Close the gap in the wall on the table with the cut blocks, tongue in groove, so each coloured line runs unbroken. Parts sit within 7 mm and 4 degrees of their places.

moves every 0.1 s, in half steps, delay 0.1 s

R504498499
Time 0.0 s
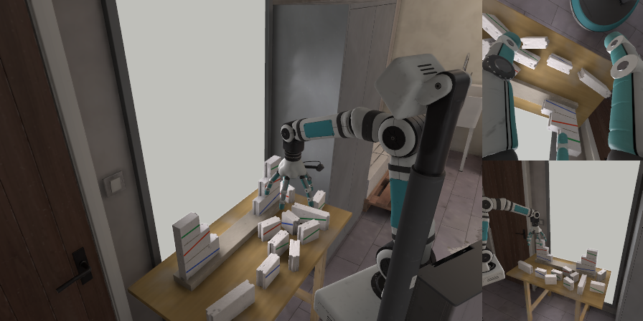C526 R539669516500600500410500457158t500410647i585472647m553573647r447573647l415472647e594576435

R503494500
R503482500e500484500
R503466497e500466500
R503452497e501456499
R504446499e501456499
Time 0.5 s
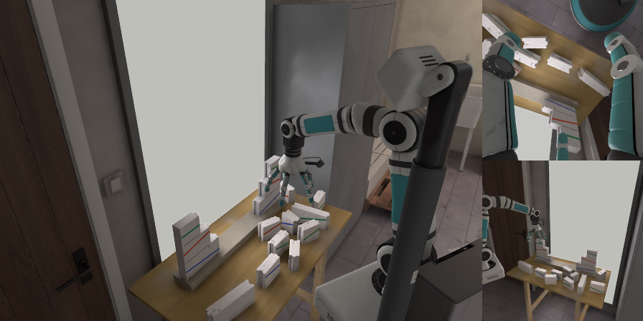C526 R539664516500600500410500457158t500410647i585472647m553573647r447573647l415472647e594573435

R503448500e501456499
R503454500e500456500
R504456499e500458500
R504458499e500458500
R504458499e500458500
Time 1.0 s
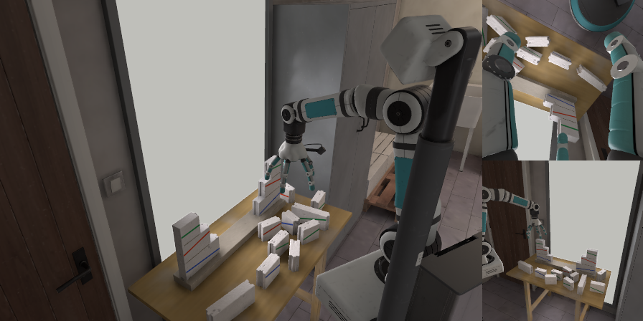C526 R539651516500600500410500457158t500410647i585472647m553573647r447573647l415472647e594561435

R503460500e499458501
R503470500e497458503
R504484499
R503496497
hold
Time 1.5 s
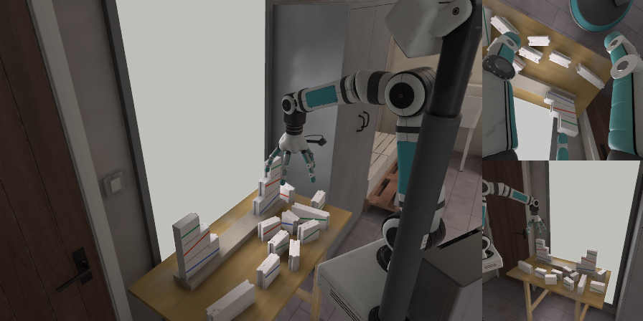C526 R539644516500600500410500457158t500410647i585472647m553573647r447573647l415472647e594551435

hold
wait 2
B503498500
B509495500
B516490500
B523486500
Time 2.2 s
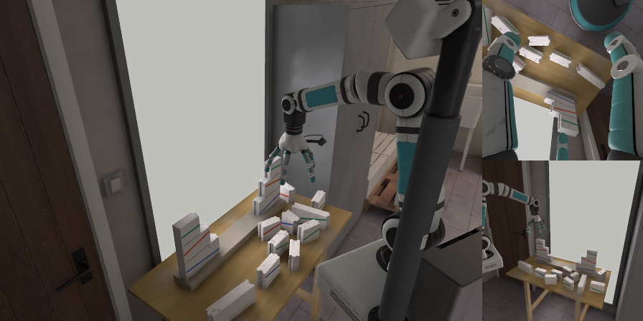C526 R539644517500600500410500457158t500410647i585472647m553573647r447573647l415472647e594552437

B529482500
B535478500
B540475500
B545472500
B549470499
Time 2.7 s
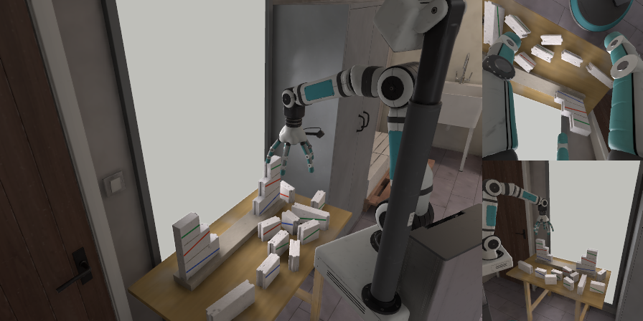C526 R542644536500600500410500457158t500410647i585472647m553573647r447573647l415472647e596552456

B551468499
B553467500
R503498500 B555466500
B556466500
B555466500
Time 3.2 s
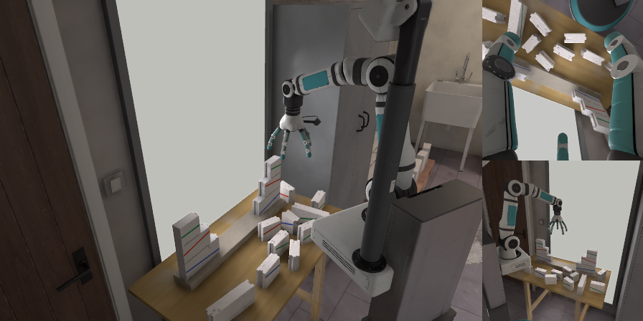C526 R545644569500600500410500457158t500410647i585472647m553573647r447573647l415472647e600552488

B553467500
B550469500
B547471500
B543473500
B539476499
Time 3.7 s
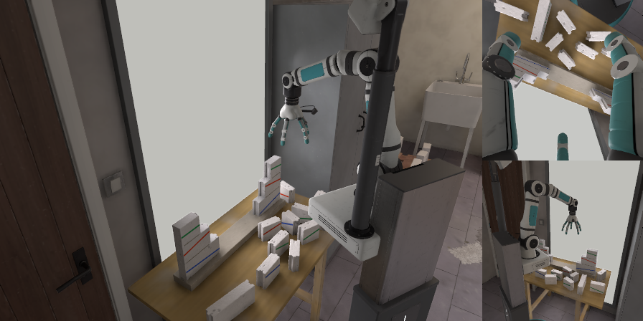C526 R549644601500600500410500457158t500410647i585472647m553573647r447573647l415472647e604552520

B533480499
B527483500
B521487500
B515491500
B507496500
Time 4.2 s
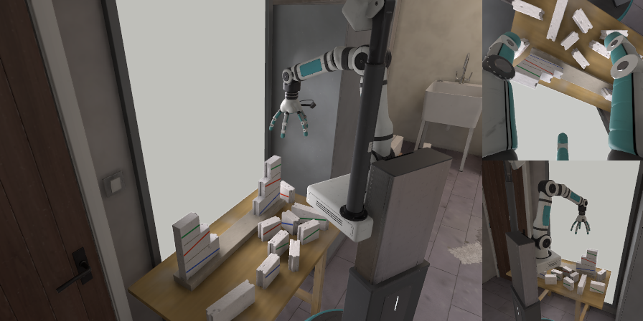C526 R551644620500600500410500457158t500410647i585472647m553573647r447573647l415472647e606551539

hold
hold
hold
Ri505498498l495498498
Ri514496493l486496493
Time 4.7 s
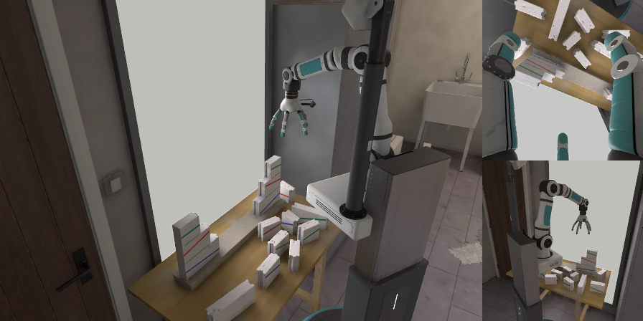C526 R552644622500600500410500457158t500410647i585472647m553573647r447573647l415472647e606551542

Ri518494490l482494490
Ri520494486l480494486
Ri515495488l485495488
hold
hold
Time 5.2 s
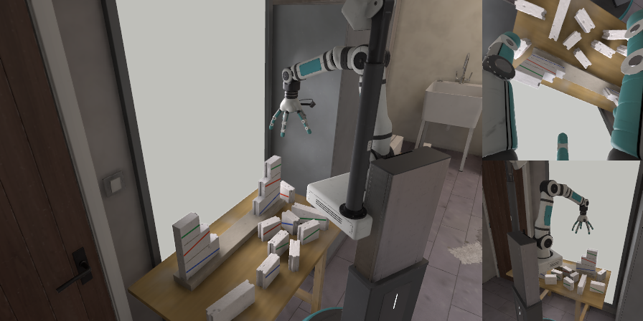C526 R551644623500600500410500457158t500410647i608465633m553573647r447573647l392465633e606552542

hold
R501512487500508500500t500502500m499498500r501498500
R497530472500520500500t500505500m497496500r503496500
R492558448500536500500t500508500m495493500r505493500
R491582429500550500500t500510500m494492500r506492500
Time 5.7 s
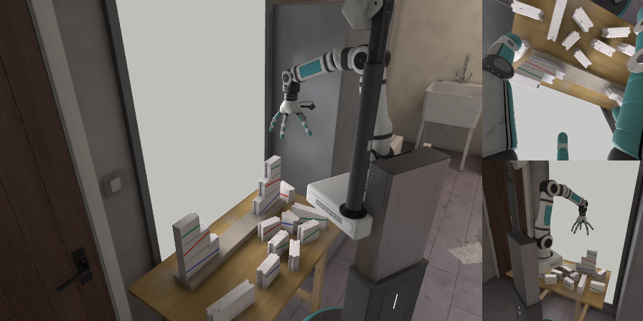C526 R551646621501600500408500461158t500411647i612464629m552571647r448571647l388464629e606551541

R486596417501560501500t500510500m494492500r506492500
R485600412501562501500t500508500m494492500r506492500
R485602412499564501500t500506500m494492500r506492500
R485602412499564501500t500505500m494491500r506491500
R485602412500564500500t500506500m494491500r506491500
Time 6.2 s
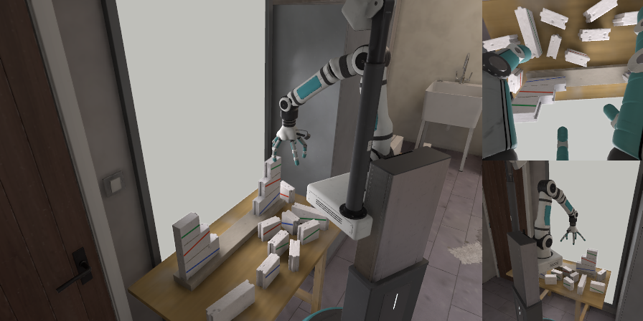C526 R547672599501600500401501516128t500427647i612463629m542558647r458558647l388464629e604551539

R485604412500564500500t500507500m494491500r506491500
R485604412500564503500t500508500m493491500r507491500
R485602412500564503500t500508500m493491500r507491500
R485602412499564501500t500508500m493491500r507491500
R485602415499564501500t500508500m497495500r504495500
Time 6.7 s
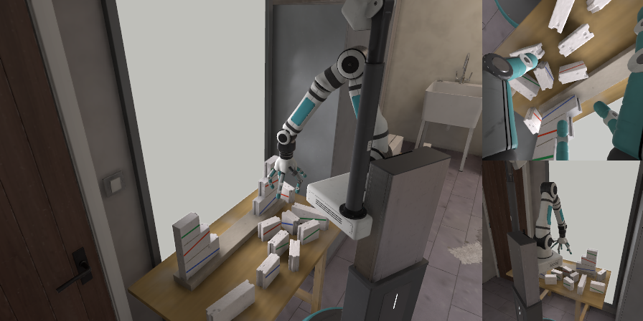C526 R542700576501600501427500568099t500438647i612463629m532544647r468544647l388463629e591555543

R485594421499560501500t500508500m497496500r503496500
R486584428500554503500t500509500m497496500r503497500
R491562446500540503500t500505500
R495538468499524501500t500505500
R500516486499512501500t500503499m498498499r501497499
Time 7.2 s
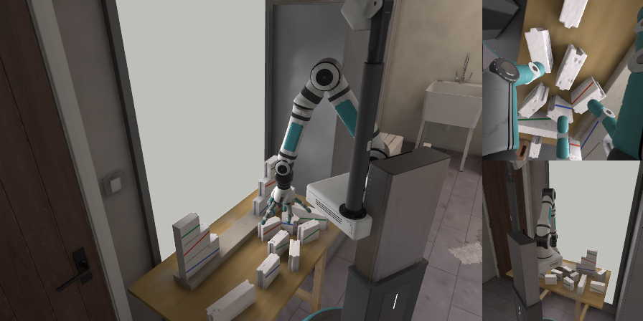C526 R538724556501600501468500595078t500450647i612463629m527537647r473537647l388463629e569565544

R501504496t500508498i498501502m496495498r504494498l502501502
Rt500503500i501500500m500501500r500500499l499500500
Rr499502500
Rm502503501
Rm501501500r499501501
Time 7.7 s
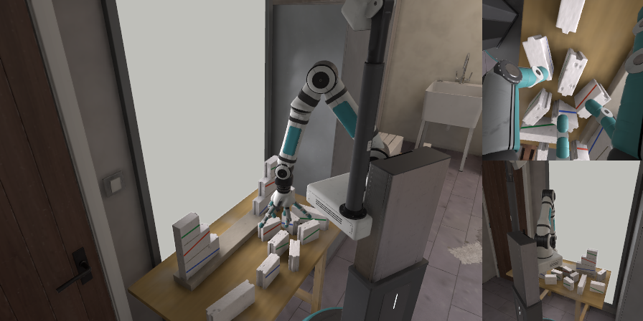C526 R537726554500600500473500596071t500456646i613463629m525535647r475535646l387463629e567566544

R503496500
R504496501
hold
hold
hold
R504502499500508497500t500497500m502502500r498502500
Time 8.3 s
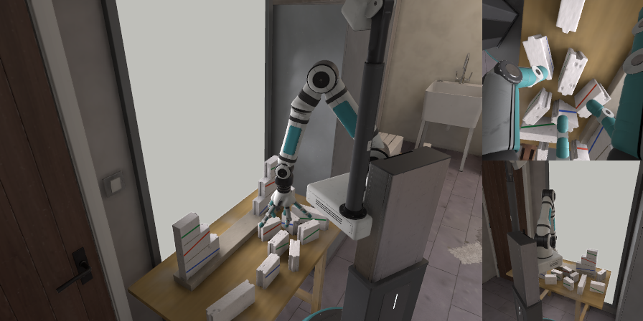C526 R538726555500600500473500596073t500455647i613463629m526536647r474536647l387463629e568566544

R506508497501520496500
R510516496501540490500
R515524493501558487500
R518530490498574484500
R521534490497586483500
